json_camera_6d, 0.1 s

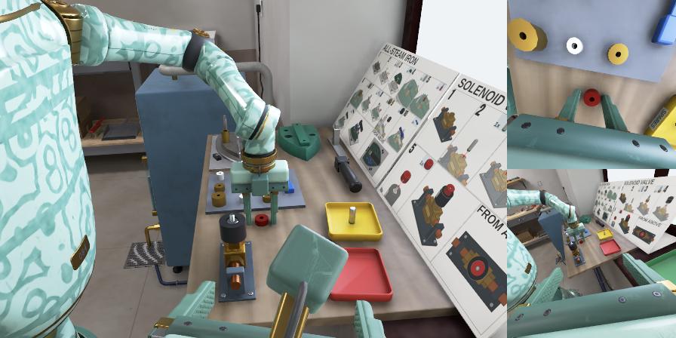R 21 107 297, 18 -9 98, 98 7 -17, 110. L 16 101 808, 4 90 44, 100 -4 -2, 40. Camera 465, -5 -89 -45
{"right": {"position": [0.021, 0.107, 0.297], "rotation": [0.057, -0.993, -0.104, 0.983, 0.074, -0.171], "gripper": 0.110}, "left": {"position": [0.016, 0.101, 0.808], "rotation": [-0.001, -0.441, 0.898, 0.999, -0.041, -0.019], "gripper": 0.040}}

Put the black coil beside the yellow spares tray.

{"right": {"position": [0.021, 0.107, 0.297], "rotation": [0.057, -0.993, -0.104, 0.983, 0.074, -0.171], "gripper": 0.110}, "left": {"position": [0.016, 0.089, 0.802], "rotation": [0.042, -0.441, 0.897, 0.998, -0.025, -0.059], "gripper": 0.040}}
